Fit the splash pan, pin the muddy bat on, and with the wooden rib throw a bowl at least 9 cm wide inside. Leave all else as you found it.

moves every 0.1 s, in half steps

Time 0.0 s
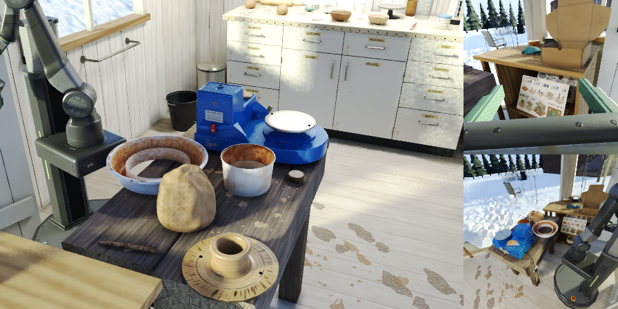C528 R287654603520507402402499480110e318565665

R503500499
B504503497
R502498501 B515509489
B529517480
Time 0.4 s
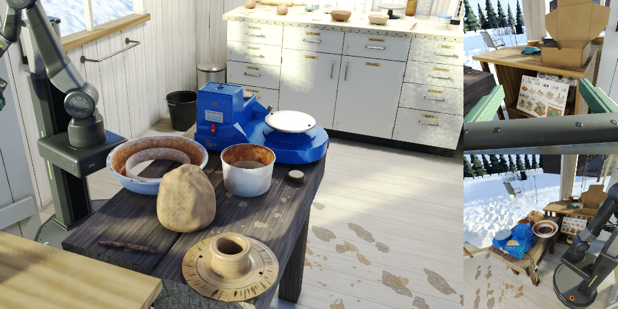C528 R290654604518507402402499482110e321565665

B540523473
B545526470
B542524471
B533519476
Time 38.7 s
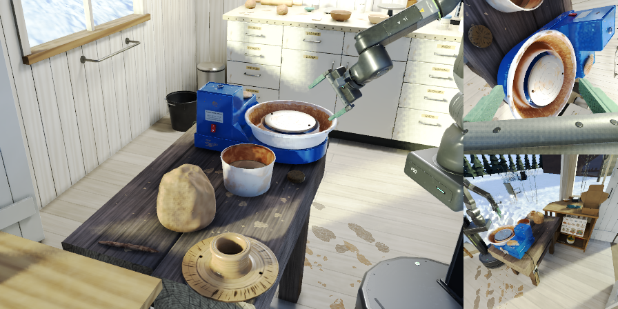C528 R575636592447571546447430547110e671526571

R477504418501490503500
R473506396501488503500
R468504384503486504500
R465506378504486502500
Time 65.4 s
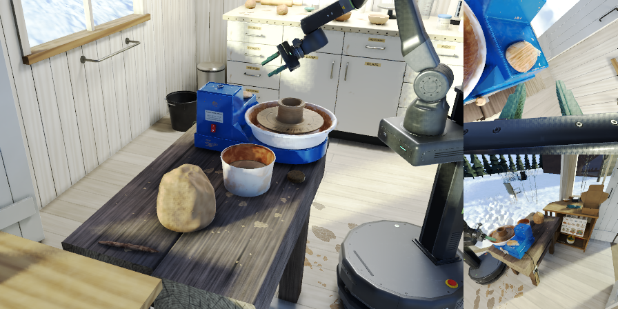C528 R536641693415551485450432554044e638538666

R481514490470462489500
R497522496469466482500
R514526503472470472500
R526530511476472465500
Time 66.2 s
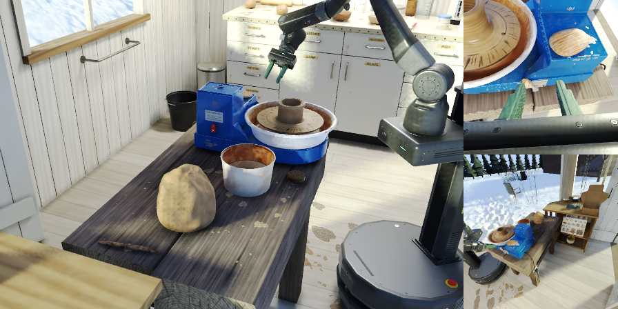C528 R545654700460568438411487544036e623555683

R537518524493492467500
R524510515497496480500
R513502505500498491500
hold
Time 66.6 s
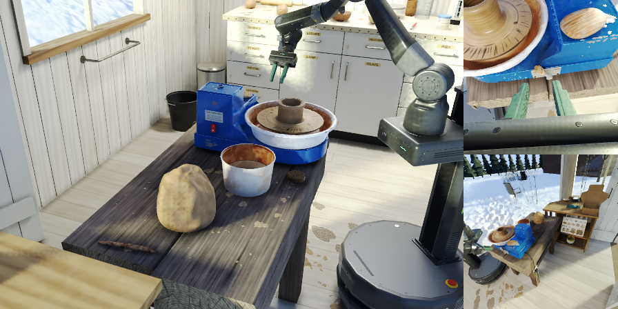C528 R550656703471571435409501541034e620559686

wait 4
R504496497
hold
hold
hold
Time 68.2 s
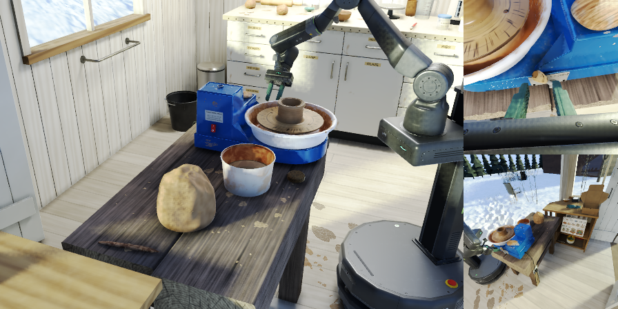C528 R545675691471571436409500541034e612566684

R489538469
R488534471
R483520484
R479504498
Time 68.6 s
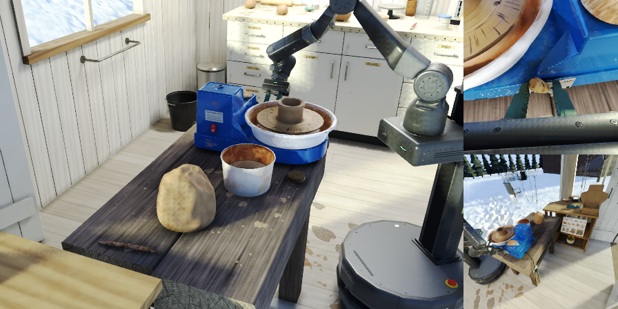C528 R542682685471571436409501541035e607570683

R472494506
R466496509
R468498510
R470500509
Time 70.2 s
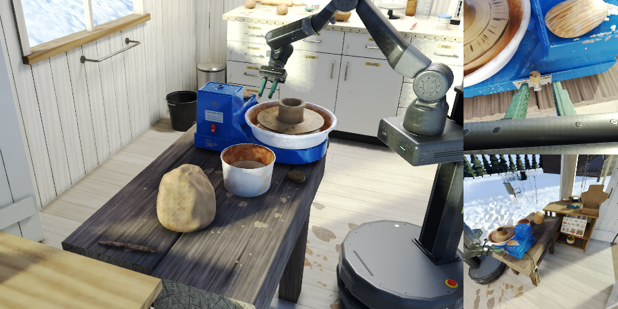C528 R538669696466570437412499547034e612566685

R504450500495540504531
R498456495495544504500
R497460494495546504540
R499462493495546506540
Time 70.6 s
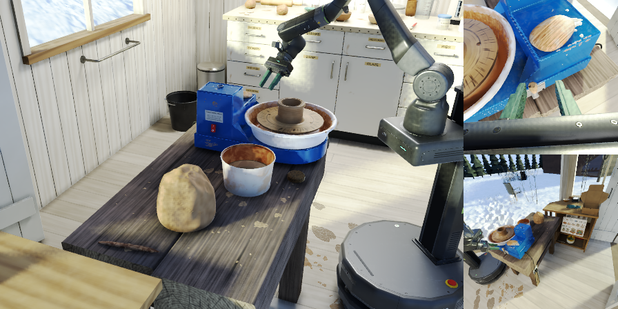C528 R538659695445567449432499573052e621555680

R499462493495544506538
R493464487496544507500
R488466480495544509500
R479468471494544511500
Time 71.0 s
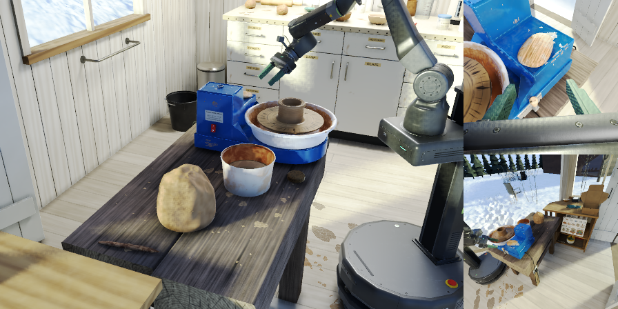C528 R536652693428561469460499591074e629545672

R472472463495544513500
R467476456497542514500
R466478453497540514500
R473484461499530511500
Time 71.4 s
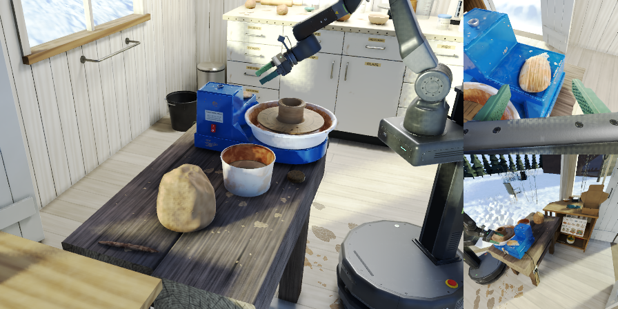C528 R529647684415553492491500600090e631541663

R483490476499518506500
R492494489498508504500
hold
hold
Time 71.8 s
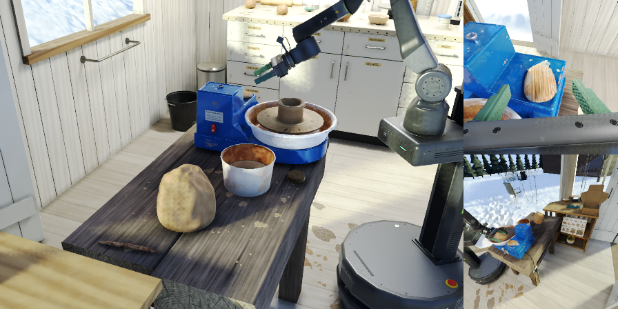C528 R526646681414550499499500600090e631541661

hold
hold
hold
hold
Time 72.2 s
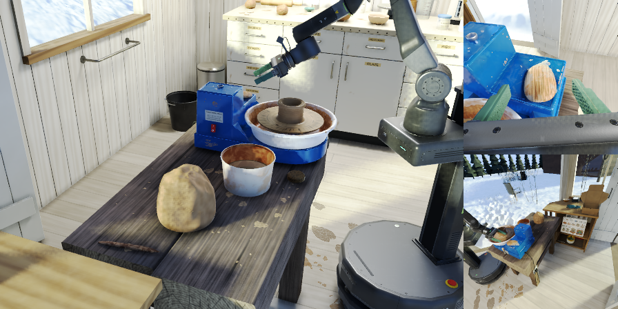C528 R526646681414550499499500600090e631541661

hold
hold
hold
hold
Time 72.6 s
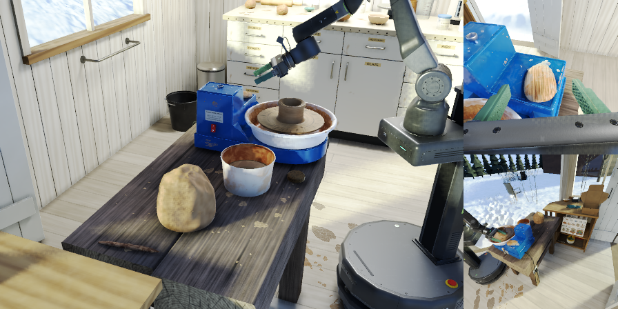C528 R526646681414550499499500600090e631541661

hold
R495504497
R482512495
R464526495501502498500
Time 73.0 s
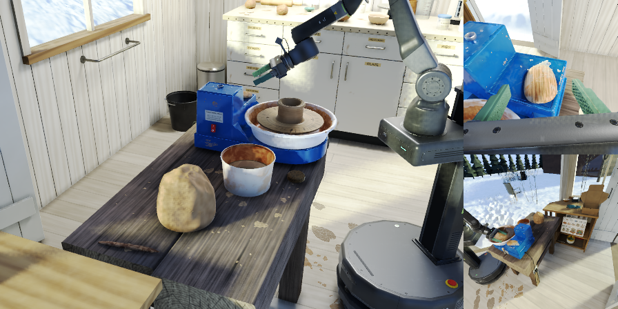C528 R525647681414550499499500600090e629542661

R454534494500502496500
R454538494500502496500
R462534496
R472530497501500498500
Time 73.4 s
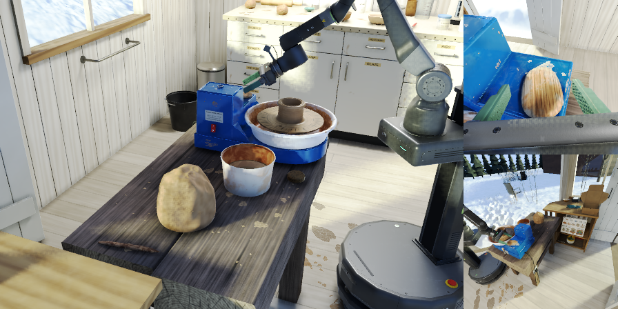C528 R515655680415553500500500600090e619549662

R479528498
R483522498
R489518499
R496508498
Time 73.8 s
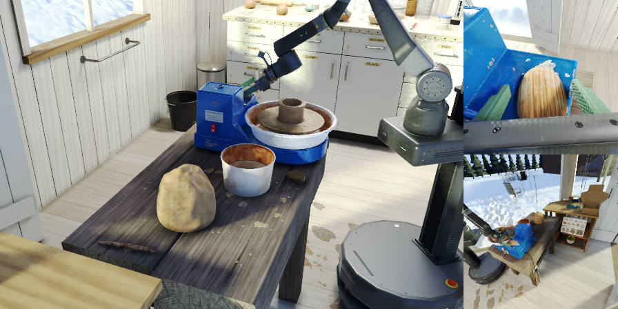C528 R510661680415553500500500600090e614553663

R501502498
hold
R503498499500500500460
R503498499500500500460
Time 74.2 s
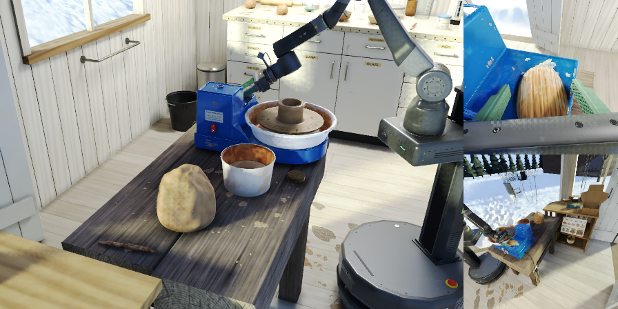C528 R510661680415553500500500600090e614554663

R501498498500500500460
hold
R504498497500500500460
R504498497500500500490
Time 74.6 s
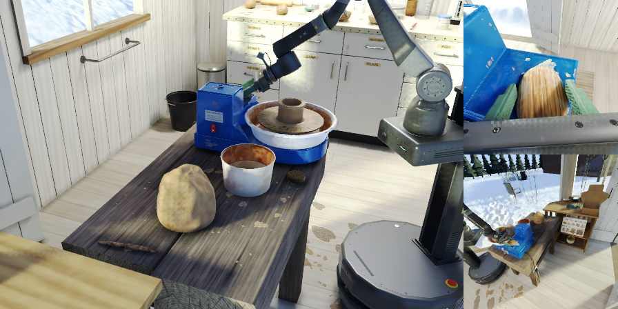C528 R510661679416553500500500600071e614554663

R503498499500500500490
R503498499500500500490
hold
hold
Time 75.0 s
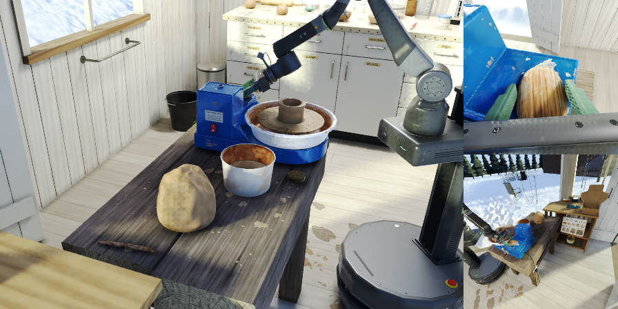C528 R510661679416554500500500600071e614554663

hold
hold
R504488502
R504480509
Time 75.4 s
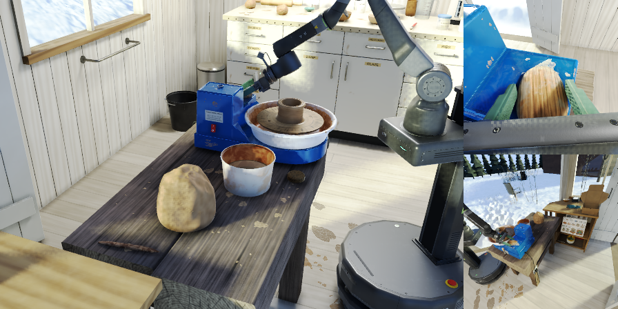C528 R510661680416554500500500600071e614553663

R508482524501498503500
R510492537
R510498541500496500500
R509500534
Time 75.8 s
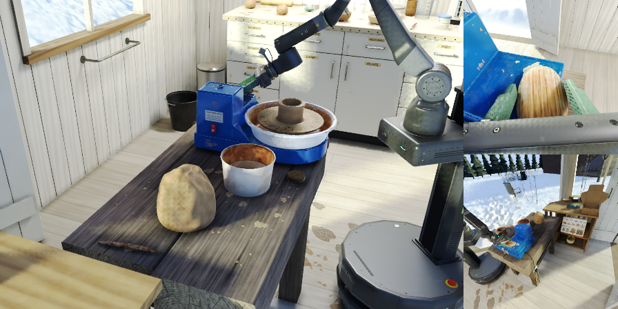C528 R512659687415553498498500600071e616553666

R508506520
R505510507500500500519
R503508499
hold
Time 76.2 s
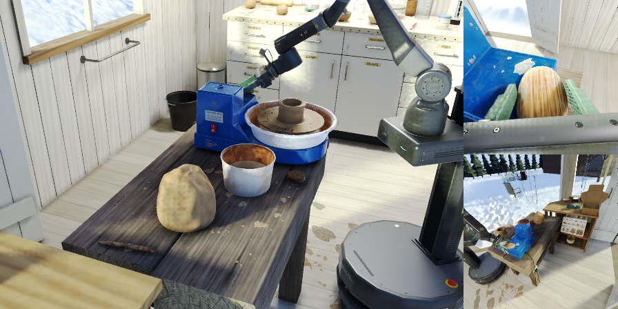C528 R512661690415553498498500600071e615554668

hold
hold
hold
hold
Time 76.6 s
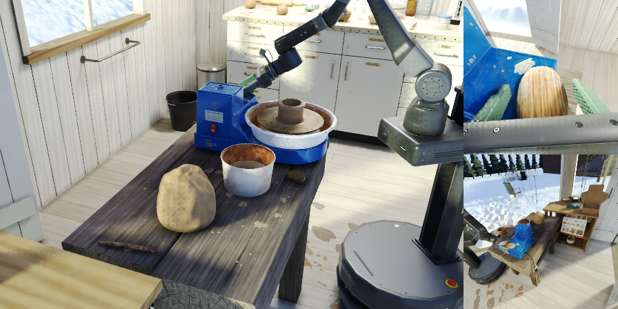C528 R512661690415553498498500600090e615554668

hold
hold
R512488499
R522476500
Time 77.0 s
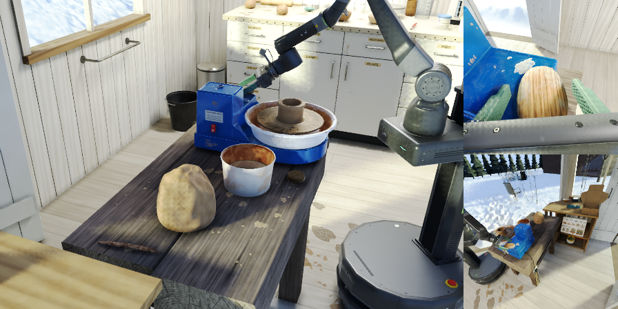C528 R513660690415553498498500600090e616554668

R536462501502498501500
R544458503505494503492
R540464510515480510500
R528478515522466518482
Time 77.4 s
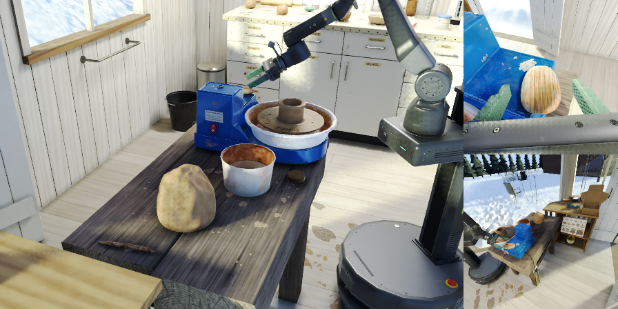C528 R521652691414551495491495599090e624548668

R517490520529458522500
R511498522533454524473
R509502521534452525500
R509502521533452527490
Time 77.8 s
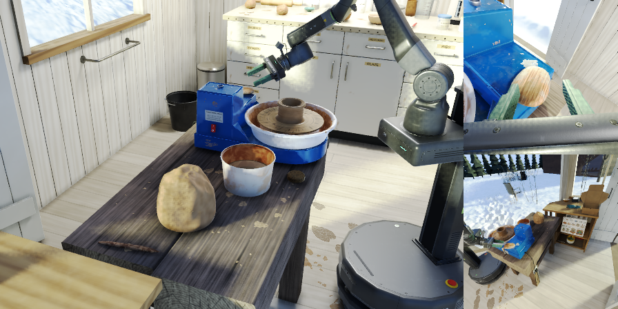C528 R523652695411539476462468587063e623553679

R509502521533452527500
R512504520534452525491
R510504519533454527500
R505506516532456530500
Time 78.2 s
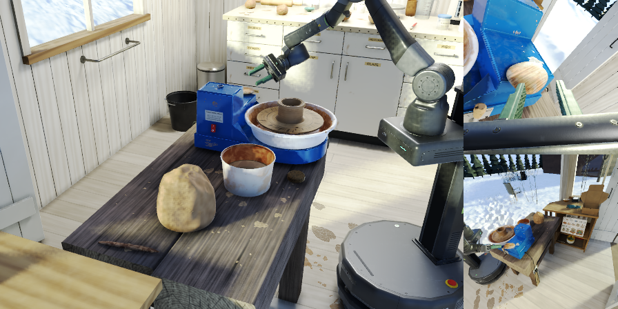C528 R525653700417531453445440558044e620561689

R500510513529458535500
R494510508525458538500
R491512504523460542500
R489512503521462545500
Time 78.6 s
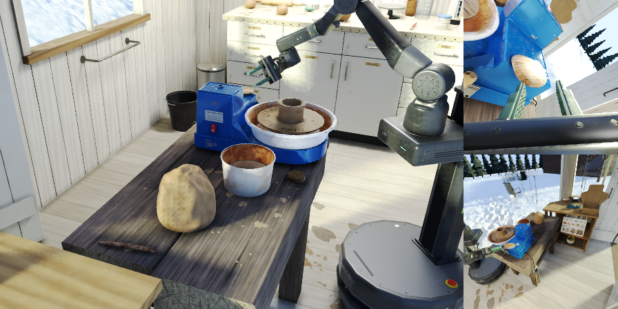C528 R524655702428520434452416526044e615574697

R489514503521462545500
R489514503521462545500
R489514503520464544500
R491514504519468542500
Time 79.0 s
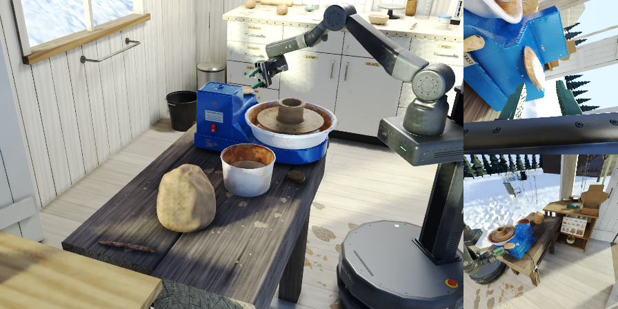C528 R521659704444510418479402502044e608591703

R495510502516476531500
R497504501509484518500
R500500500504492509500
hold
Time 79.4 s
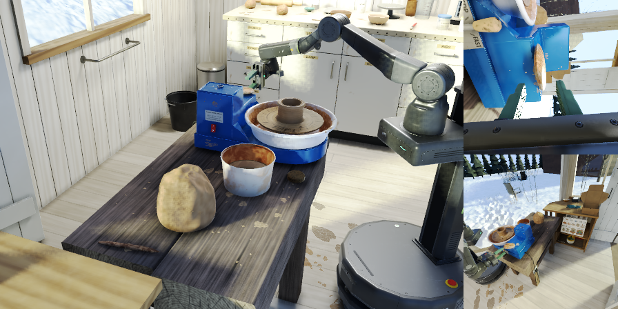C528 R520661704454509412496400492044e605601705

hold
hold
hold
hold
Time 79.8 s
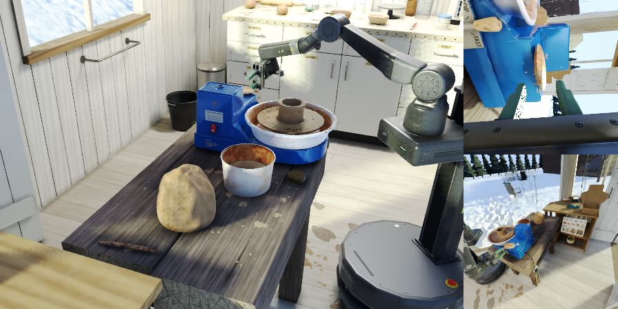C528 R520661704454509412496400492044e605601705

R498498486500500500497
R494498472500500500491
R489498460
R489500456
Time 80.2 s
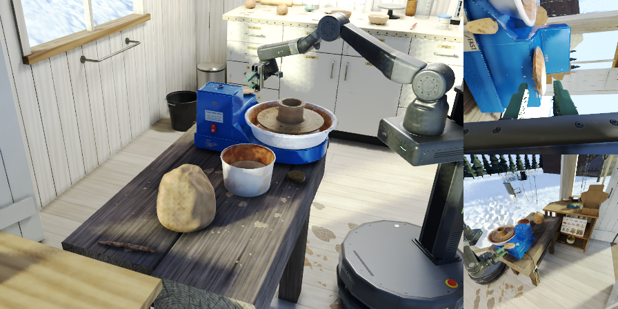C528 R518661699454509412496400492035e603599702

R491500461
R492500473
R492500480
R495500484
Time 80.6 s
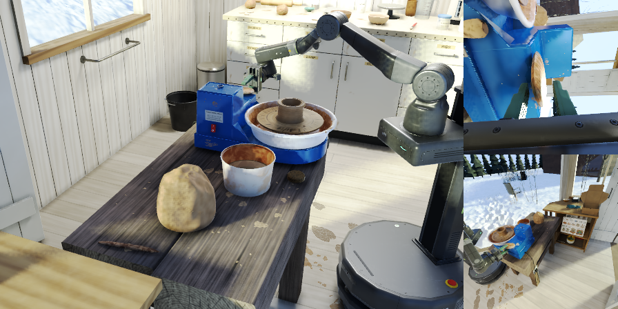C528 R516661693454509412496400492035e602597699

R499498488
hold
R501498498
R501498498500500500465
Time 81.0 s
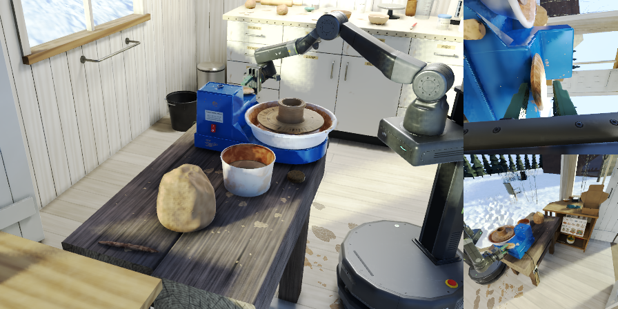C528 R515662692454509412496400492035e601597698

hold
hold
hold
hold
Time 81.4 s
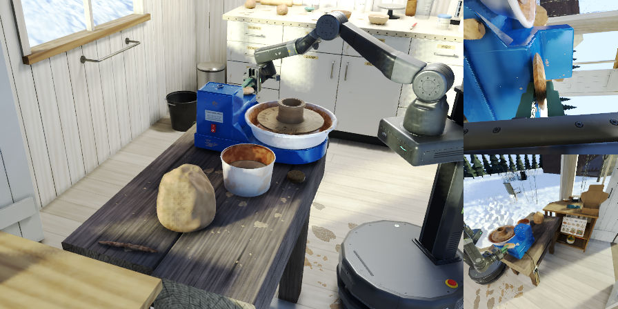C528 R515662692454509412496400492014e601597698

hold
hold
hold
hold
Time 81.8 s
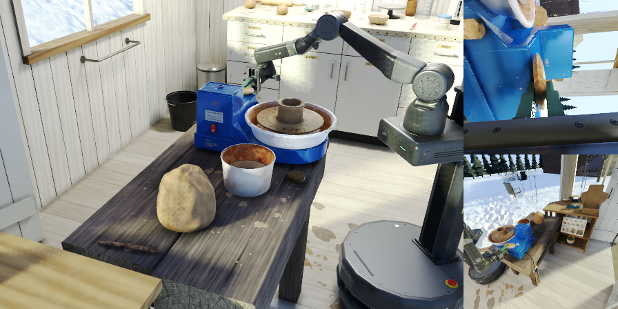C528 R515662692454509412496400492014e601597698

R504488505
R507474508
R517456511497504494500
R526446507492508485500
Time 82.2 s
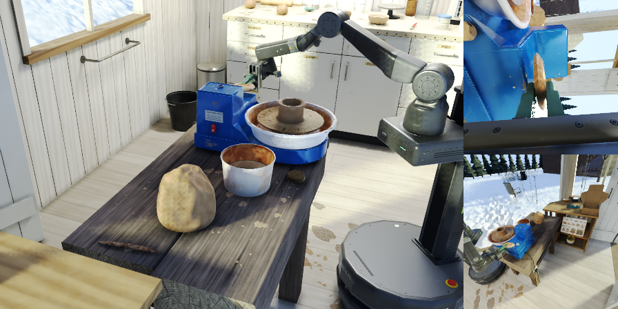C528 R516658693454509412495400493014e603593698

R538448493488512471500
R545458479482514461500
R549462471479516458500
R549462471480518456500
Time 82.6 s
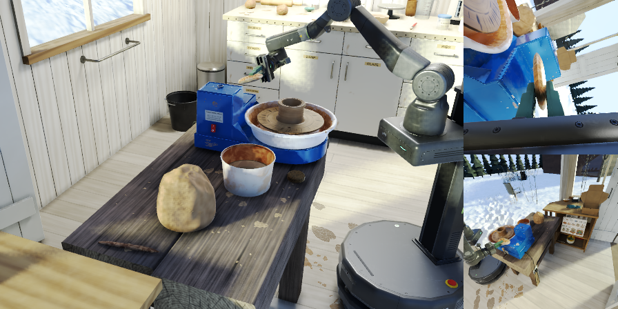C528 R525647690446511416468406508014e611576695

R548462469480518456500
R548466464479518458500
R548468460479520458500
R549470454481520458500
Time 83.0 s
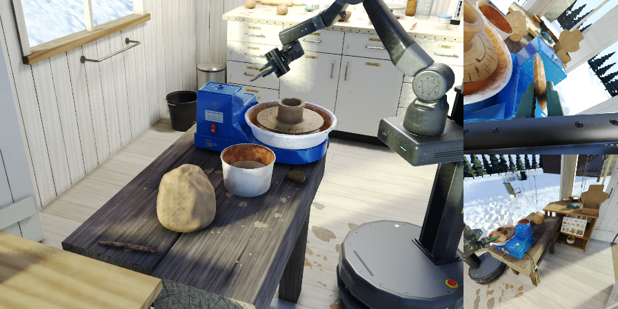C528 R535640683439518423442424528014e620560687

R549472445481520458500
R548474439481522458500
R547478432481524458500
R547480423480524460500
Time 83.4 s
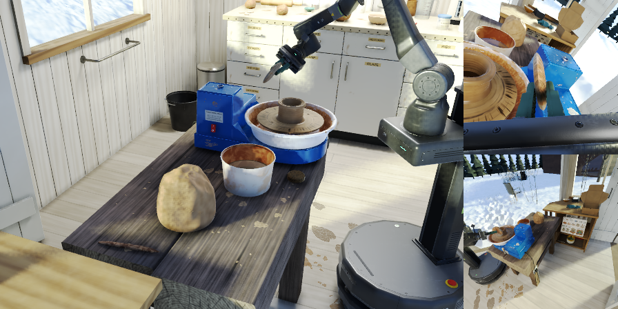C528 R545635670434527430428450549014e632545675

R547482419480526460500
R547482419483526459500
R549482420483524459500
R548486421482524461500
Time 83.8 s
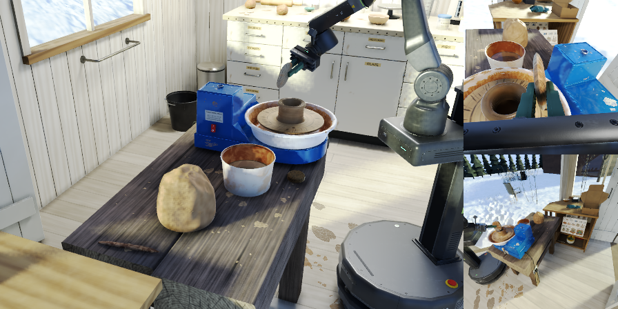C528 R555632653431539439429480568014e645533659

R539498430484522467500
R527510444488516476500
R510518467494508486500
R500522487
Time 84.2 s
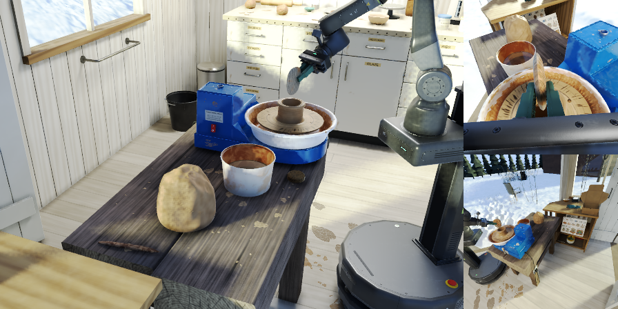C528 R561633641432547444436500577014e653530651

R497516496
hold
hold
hold
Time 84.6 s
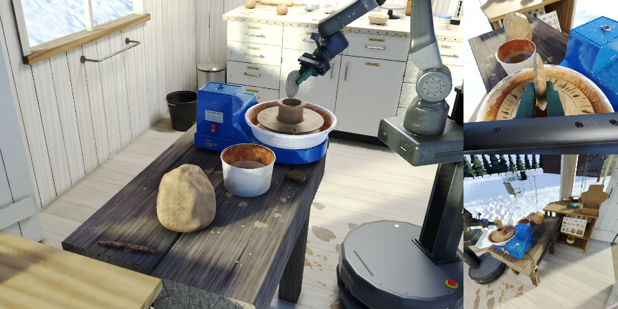C528 R561635640432547444436500577014e651530651

hold
hold
hold
R503510499
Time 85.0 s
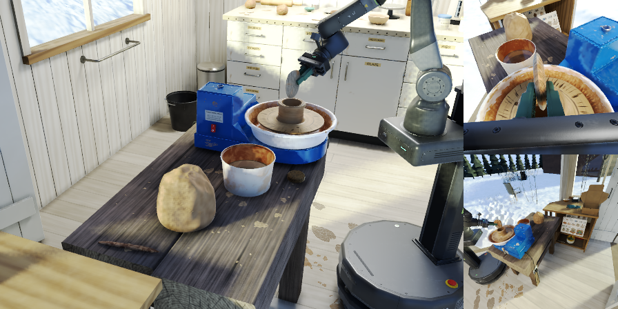C528 R560635640432547444436500577014e651530651

R503520499
R501530498
R501532498
R501532498
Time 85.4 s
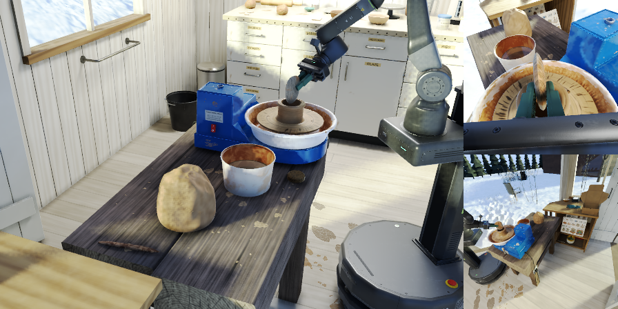C528 R561641640432547444436500577014e645532654

R501526498
R501518498
R503510499
R503508499
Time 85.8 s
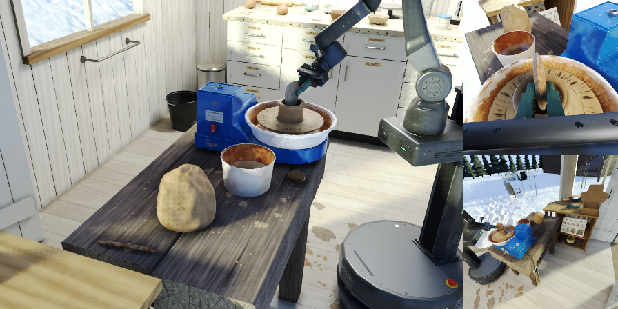C528 R560646640432547444436500577014e641534656

R501508498
R501508498
R503508499
R503508499
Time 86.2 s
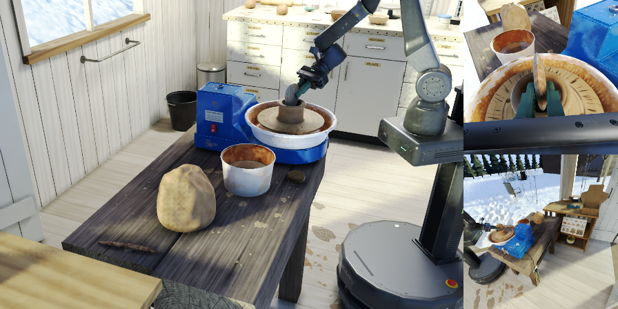C528 R560648640432547444436500577014e639535656

R500506500
R500504500
hold
R501500498
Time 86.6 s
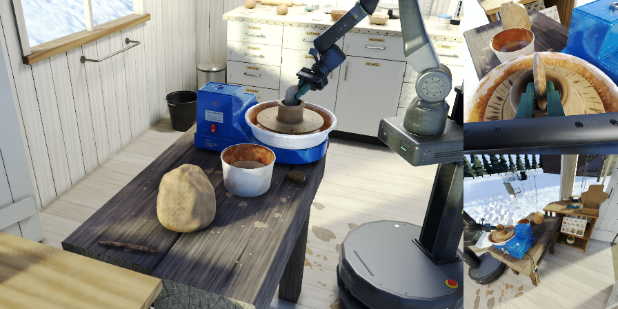C528 R560649640432547444436500577014e638536657

hold
hold
R499498497
hold
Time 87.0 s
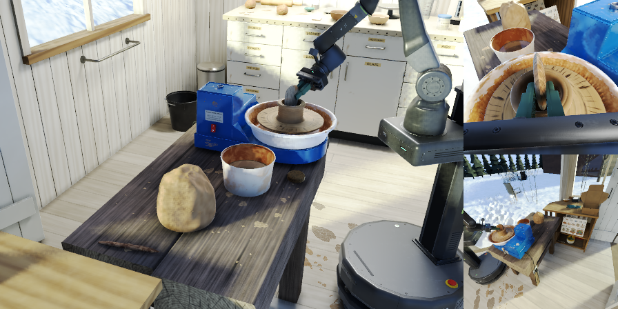C528 R560649640432547444436500577013e638536657

R499500497
hold
R498500499
hold
